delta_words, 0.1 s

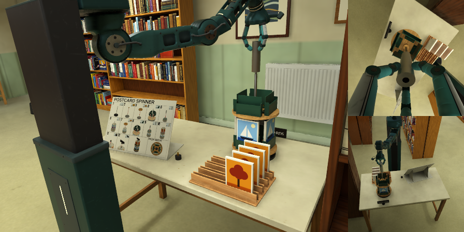R 349 104 1135, 0 100 1, -66 1 -75, 29, tips 0 -22 152, 20 12 152, -20 12 152. Base. Camera 1333, -3 32 95, 100 8 0

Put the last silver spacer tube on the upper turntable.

R down 5 close 15t500510495i486493494m513493494 B500500500
